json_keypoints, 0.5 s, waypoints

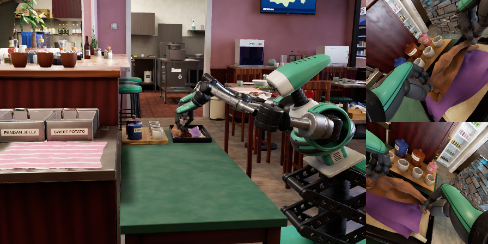R 669 -215 71, 6 12 -99, 99 -9 5, 0, tips 11 54 121, 20 43 123, 3 64 125, -12 49 121, -27 50 109. L 703 -41 56, 4 -7 -100, -92 39 -6, 0, tips 22 -46 118, 21 -62 123, 6 -42 123, -13 -47 121, -28 -49 109. Base. Camera 963 1824 432, -13 -97 -18, -99 13 2
{"right": {"points": [661.4, -229.6, 190.1, 659.0, -213.8, 70.8, 678.9, -215.6, 71.8], "thumb": [10.6, 54.3, 120.5], "index": [20.5, 42.9, 122.9], "middle": [3.1, 63.5, 124.9], "ring": [-12.4, 48.7, 121.3], "little": [-27.3, 50.3, 109.3]}, "left": {"points": [698.9, -32.2, 175.6, 694.3, -37.3, 55.3, 712.6, -45.0, 56.6], "thumb": [21.7, -46.1, 118.2], "index": [21.3, -62.2, 123.4], "middle": [6.2, -42.3, 123.0], "ring": [-12.8, -46.9, 121.2], "little": [-27.7, -48.7, 109.3]}, "base": [0.0, 0.0, 0.000]}

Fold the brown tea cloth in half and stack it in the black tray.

{"right": {"points": [649.8, -229.4, 178.9, 647.1, -213.6, 59.6, 667.0, -215.4, 60.6], "thumb": [19.4, 80.2, 105.3], "index": [18.0, 27.3, 114.2], "middle": [4.1, 53.6, 120.8], "ring": [-12.4, 49.1, 121.3], "little": [-27.6, 50.4, 109.2]}, "left": {"points": [683.6, -32.7, 169.4, 679.2, -38.0, 49.2, 697.9, -45.0, 50.5], "thumb": [18.6, -58.5, 112.1], "index": [20.9, -54.6, 121.1], "middle": [4.7, -36.9, 119.7], "little": [-27.4, -49.0, 109.3]}, "base": [0.1, 0.0, 0.000]}
